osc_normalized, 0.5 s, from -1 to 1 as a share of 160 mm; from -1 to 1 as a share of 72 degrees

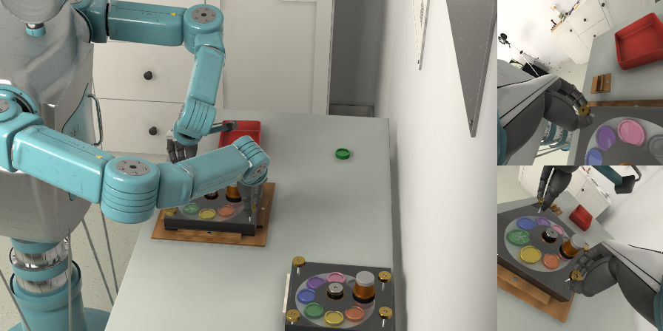R 520 -49 60, 0 0 -100, 7 100 0, 19, tips 16 29 124, 24 64 125, 6 62 124. L 351 78 60, 0 0 -100, 63 -78 0, 22, tips 15 -28 125, 24 -65 126, 7 -63 126. Base. Camera 690 -1465 1150, -10 82 -57, 99 12 -1

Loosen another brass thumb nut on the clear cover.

[-0.007, 0.003, 0.004, -0.003, 0.004, -0.490, 0.49, 0.000, -0.015, 0.001, 0.000, 0.009, 0.001, 0.000, 0.022, 0.001, 0.000, 0.005, 0.001, 0.002, -0.002, 0.496, 0.97, 0.006, -0.109, -0.026, -0.006, 0.023, -0.008, -0.007, 0.037, -0.017, 0.000, 0.000, 0.000]
